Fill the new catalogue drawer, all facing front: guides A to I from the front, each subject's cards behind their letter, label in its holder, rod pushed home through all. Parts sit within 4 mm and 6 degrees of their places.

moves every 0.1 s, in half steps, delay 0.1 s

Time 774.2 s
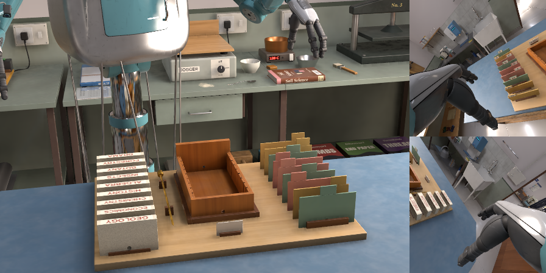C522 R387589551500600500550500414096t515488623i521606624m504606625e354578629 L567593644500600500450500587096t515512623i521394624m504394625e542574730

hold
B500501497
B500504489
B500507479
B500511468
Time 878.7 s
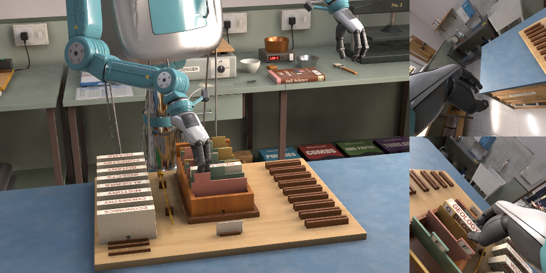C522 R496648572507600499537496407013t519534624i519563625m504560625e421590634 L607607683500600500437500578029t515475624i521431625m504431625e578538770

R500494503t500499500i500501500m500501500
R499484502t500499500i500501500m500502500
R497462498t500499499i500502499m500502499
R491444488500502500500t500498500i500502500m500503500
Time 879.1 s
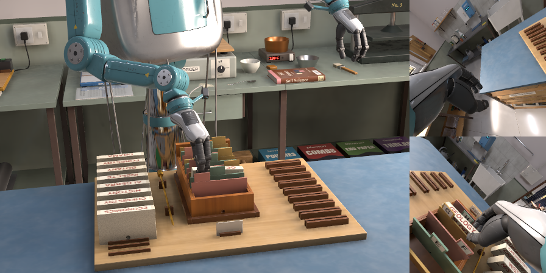C522 R495645572507600499537496407017t519531625i519564625m504562625e421590634 L607607683500600500437500578029t515475624i521431625m504431625e578538770

R468456462500506503500t498495500i501504500m500504500e481490471
R444480434502510504500i501502500e474484461
R430498416502512504500t497497500i502500500m500502500
R426506416502514504500t498499500m500501500
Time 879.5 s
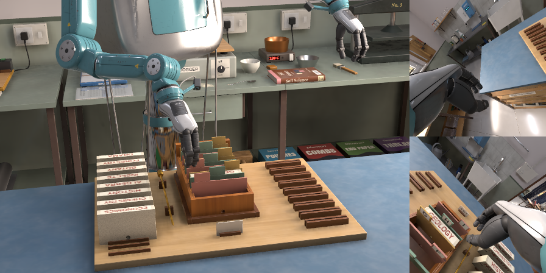C522 R487638562505600499532497405025t517527625i520567625m504566625e417588629 L607607683500600500437500578029t515475624i521431625m504431625e578538770

R427508417501514506500
R427508417501514506500
R426510416501514506500
R432518420500512503500
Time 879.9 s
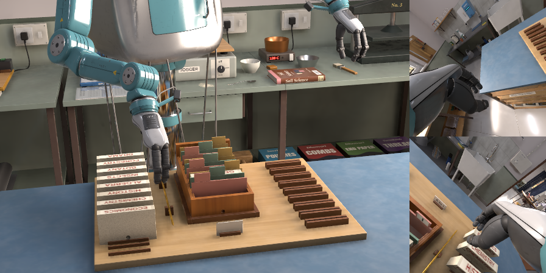C522 R471639545502600500523500403025t516526625i521567625m504566625e413584621 L607607683500600500437500578029t515475624i521431625m504431625e578538770

R451542444500508503500
R474564471499504502500
R492564491
R500550500
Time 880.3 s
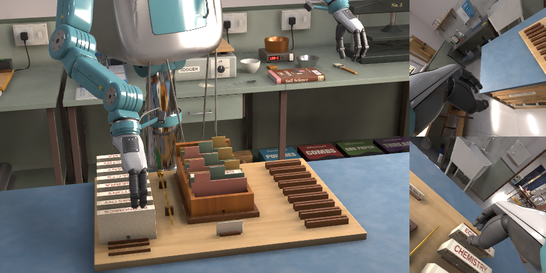C522 R462649534500600500518500402025t516526625i521567625m504567625e416581615 L607607683500600500437500578029t515475624i521431625m504431625e578538770

R502526501
R500510500
hold
R502500501
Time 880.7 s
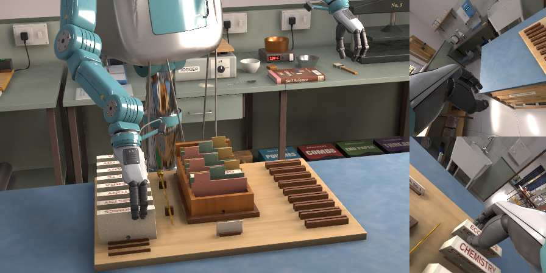C522 R462654534500600500518500402025t516526625i521567625m504567625e419581615 L607607683500600500437500578029t515475624i521431625m504431625e578538770

hold
hold
Rt499506500i500495500m500495500
hold
Rt500506500i500495500m500495500
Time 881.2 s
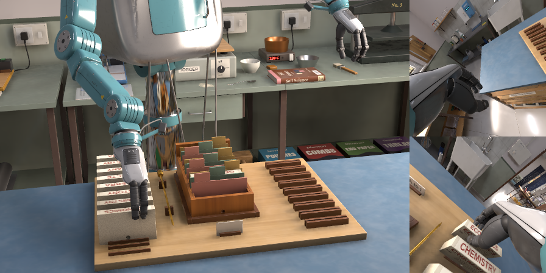C522 R462654534500600500518500402023t516527625i521566625m504566625e419581615 L607607683500600500437500578029t515475624i521431625m504431625e578538770

Rt500501500m500499500
Rt501515495i499492497m500496498
Rt503529488i499483493m500491496
Rt505538481i499477489m501487494
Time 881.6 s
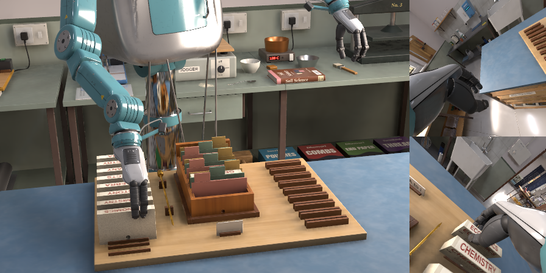C522 R462654534500600500518500402015t515532625i521562625m504562625e419581615 L607607683500600500437500578029t515475624i521431625m504431625e578538770

Rt505536482
Ri498476490m501486494
hold
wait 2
Rt505535483i495476489
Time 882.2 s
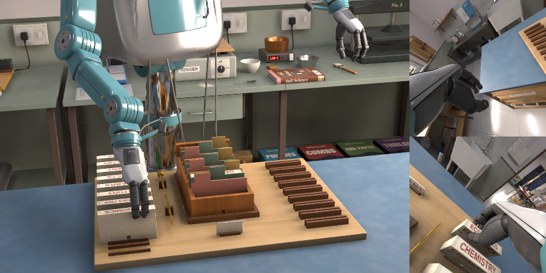C522 R462654534500600500517500402013t516533624i524561625m505562625e419581615 L607607683500600500437500578029t515475624i521431625m504431625e578538770

hold
Rt504535482
Rt502536482
Rt501537482
Rt500538482i489477489m500488495
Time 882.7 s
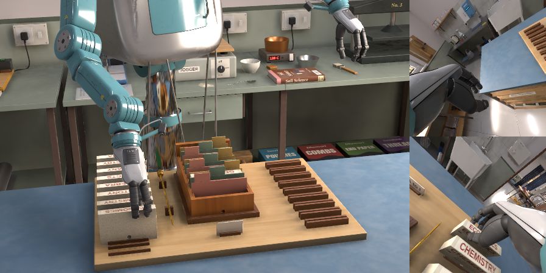C522 R462654534500600500517500401013t518532624i531559625m505561625e420581615 L607607682500600500437500578029t515475624i521431625m504431625e578538770

hold
hold
hold
hold
R496472499502500501500
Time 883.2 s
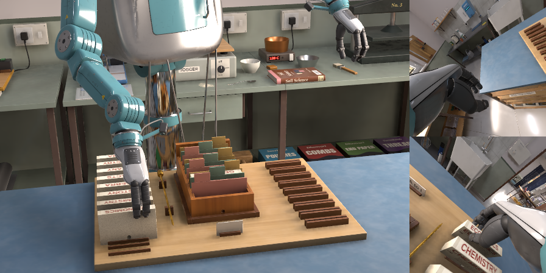C522 R463654534500600500517500402013t514532624i524561625m505561625e420581615 L607607683500600500437500578029t515475624i521431625m504431625e578538770

R496444499
R503416500
R510404503e467490491
R525400506
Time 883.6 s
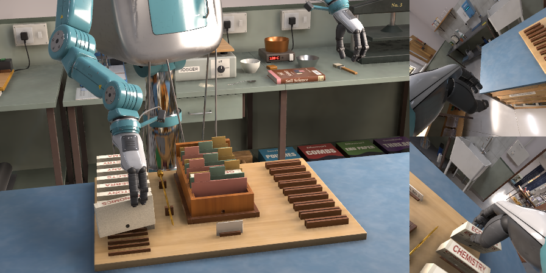C522 R462644534500600500517500401013t510533624i524559625m505564626e415581615 L607607682500600500437500578029t515475624i521431625m504431625e578538770

R539408514
R554426535500500503500
R565450557
R567472571501500506500
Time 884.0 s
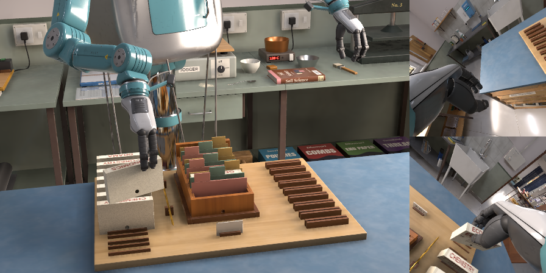C522 R470625538499600500517500402012t508534623i524558625m505564626e414579614 L607607682500600500437500578029t515475624i521431625m504431625e578538770

R565488580501500506500
R566496583501500506500
R566498583501500506500
R566496583501500506500
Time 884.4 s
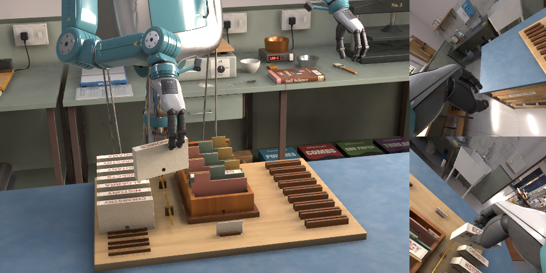C522 R484622554496600500517501401012t508534623i524558625m505564626e421583619 L607607683500600500437500578029t515475624i521431625m504431625e578538770

R564496585501500506500
R564496585501500506500e541502515
R566496583501498506500e535490493
R562498578501500506500e539488494
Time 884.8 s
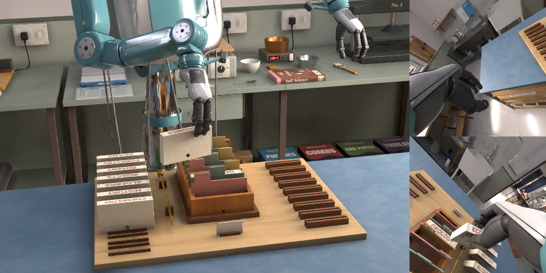C522 R497621572492600500517502401012t507534623i524558625m505564626e430586625 L607607683500600500437500578029t515475624i521431625m504431625e578538770

R557504574502500504500e546496512
R541516552e536502519
R523526529500500503500
R509520512
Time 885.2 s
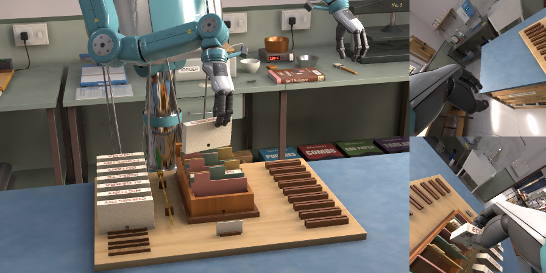C522 R509622587489599501517503402012t507534623i524558625m505564626e438585626 L607607683500600500437500578029t515475624i521431625m504431625e578538770

hold
R500500500
hold
hold
R500498500496512499500
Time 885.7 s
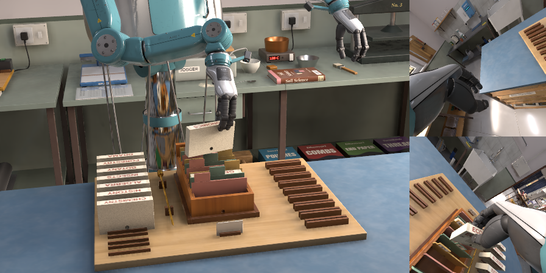C522 R510625589488599501517503401012t507534623i524558625m505564626e440585627 L607607683500600500437500578029t515475624i521431625m504431625e578538770

R501498498493524500500
R503500500491528498500
R503498500491528498500
R500498500490530500500
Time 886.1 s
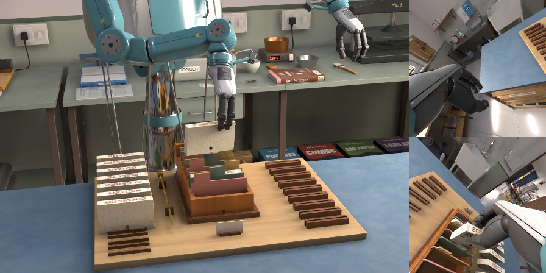C522 R510625588489599498503499400012t507534623i524558625m505564626e443585630 L607607683500600500437500578029t515475624i521431625m504431625e578538770

R501498498490528500500
R503498500493516500500
R500500500497506500500
R499510502
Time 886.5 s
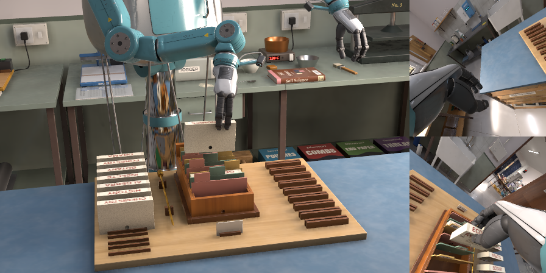C522 R511624588489599494485492401012t507534623i524558625m505564626e448584632 L607607683500600500437500578029t515475624i521431625m504431625e578538770

R499522502
R502528501
R500530500
R500530500
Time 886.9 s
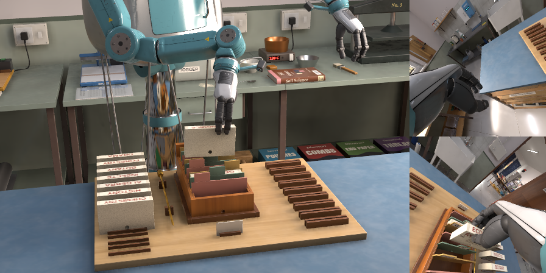C522 R510628588489599494485492401012t507534623i524558625m505564626e448584633 L607607683500600500437500578029t515475624i521431625m504431625e578538770

R500532500
R500530500
R500526500
R500518500
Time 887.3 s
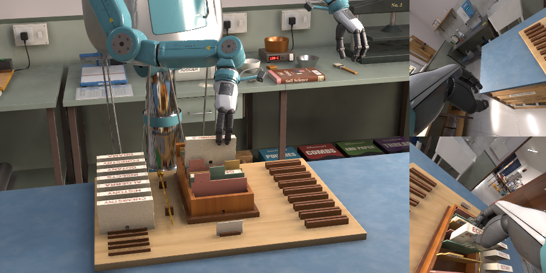C522 R510635588489599494485492401012t507534623i524558625m505564626e448585634 L607607683500600500437500578029t515475624i521431625m504431625e578538770

R500508500
R500502500
hold
hold
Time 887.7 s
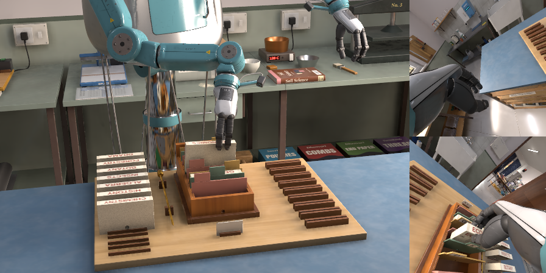C522 R510638588489599494485492401012t507534623i524558625m505564626e449585635 L607607683500600500437500578029t515475624i521431625m504431625e578538770

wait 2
R500500500
R500506500
R502512501
R504514501e506494492
R506512502e507492488
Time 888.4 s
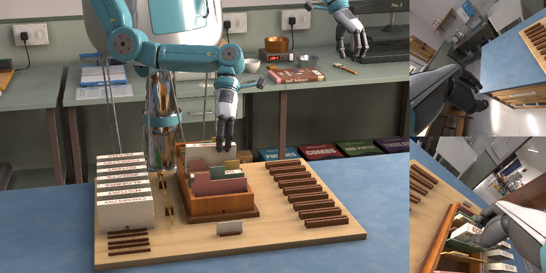C522 R511640588489599494485492401012t507534623i524558625m505564626e449585635 L607607683500600500437500578029t515475624i521431625m504431625e578538770

R504514501e505494489
R500518500e503496492
R497518498504500495500
R490520497503500492500
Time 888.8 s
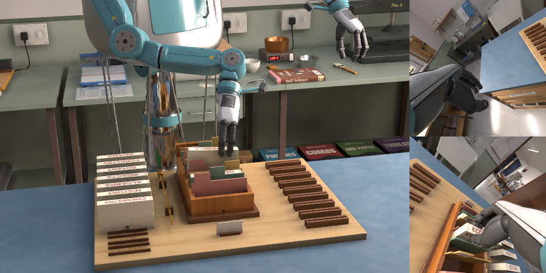C522 R512643588489599494485492401012t508534623i524558625m505564626e450583633 L607607683500600500437500578029t515475624i521431625m504431625e578538770

R484524498502500491500
R482526497502502494500t515535484
R481524496t517535484
R481518496502502501500t517535483
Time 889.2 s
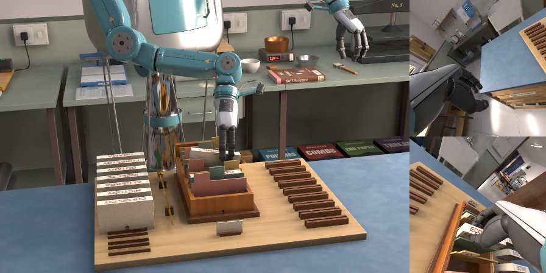C522 R512646588496600495485495401013t511533624i524558625m506564626e448584633 L608607683500600500437500578029t515475624i521431625m504431625e578538770

Rt515536483
hold
hold
R490486497502502501500
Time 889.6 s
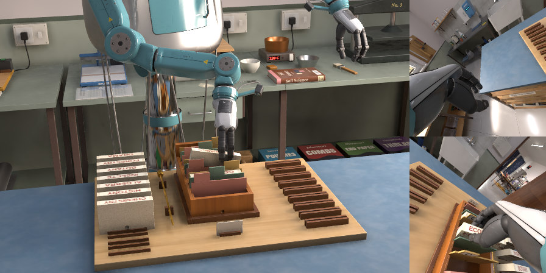C522 R512646588496600495485495401014t513532624i524558625m506564626e447585633 L607607683500600500437500578029t515475624i521431625m504431625e578538770

R496460499502500501500
R498446499
R503444500
R502446501
